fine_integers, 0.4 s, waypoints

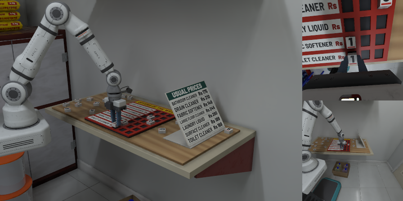R 467 -172 913, 1 -1 -100, 27 -96 1, 27. Base. Camera -110 -1522 1501, 47 82 -31, 86 -50 -1
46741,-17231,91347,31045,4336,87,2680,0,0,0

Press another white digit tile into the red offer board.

46812,-17107,89335,31047,4327,82,1780,-13,0,0
